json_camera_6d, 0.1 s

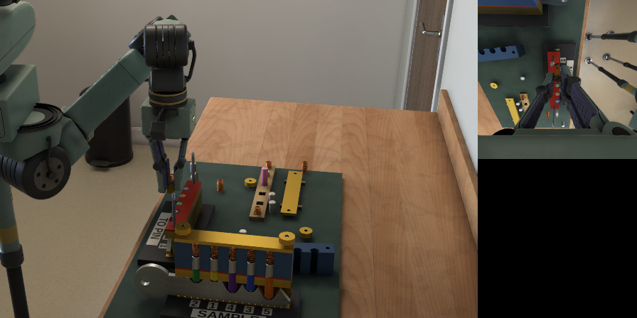R -120 36 1231, -1 90 44, -99 -7 12, 12. Base. Camera 744, 2 -90 -44
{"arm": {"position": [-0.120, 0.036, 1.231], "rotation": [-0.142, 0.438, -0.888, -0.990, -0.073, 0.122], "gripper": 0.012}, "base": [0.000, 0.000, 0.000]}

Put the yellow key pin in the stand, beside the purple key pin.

{"arm": {"position": [-0.122, 0.065, 1.246], "rotation": [-0.141, 0.433, -0.890, -0.990, -0.076, 0.120], "gripper": 0.008}, "base": [0.000, 0.000, 0.000]}
